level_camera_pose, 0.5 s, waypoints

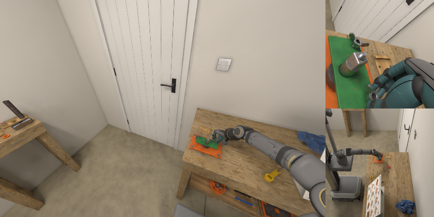R 342 582 435, 0 100 -1, -23 1 97, 10, tips 10 27 105, 20 50 106, 5 49 105. Base. Camera 644, 0 60 80, 100 0 0
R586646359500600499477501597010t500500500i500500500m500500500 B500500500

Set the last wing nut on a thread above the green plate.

R586645359500600500498500600000t505510497i499495498m499496498
